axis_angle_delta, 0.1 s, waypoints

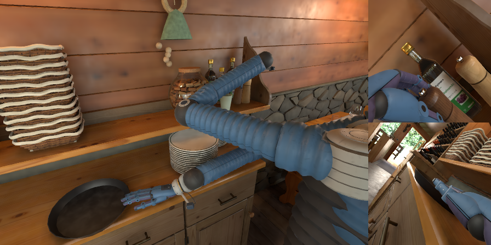R 440 636 919, 8 48 -87, 34 81 48, 31, tips 62 120 84, 27 161 111, 4 173 117, -18 163 112. L 730 -61 1343, 46 -2 -89, -89 5 -46, 44, tips 15 -14 146, 23 -76 143, 6 -70 141, -11 -69 137. Camera -116 731 1558, 83 -40 -39, -45 -89 -4

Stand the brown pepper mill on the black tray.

right position: 0.0 0.0 -0.4; rotation: -0.54 0.81 -0.23 1.6; gripper: 3.0; thumb: 0.0 0.0 0.0; index: 0.0 0.0 -0.1; middle: 0.0 0.0 0.1; ring: 0.0 -1.1 1.1
left position: 0.0 0.0 1.4; rotation: -0.76 -0.59 -0.27 0.4; gripper: 2.5; thumb: 0.1 -1.2 0.0; index: -0.2 1.4 -0.4; middle: 0.0 0.3 -0.1; ring: 0.0 0.2 0.0
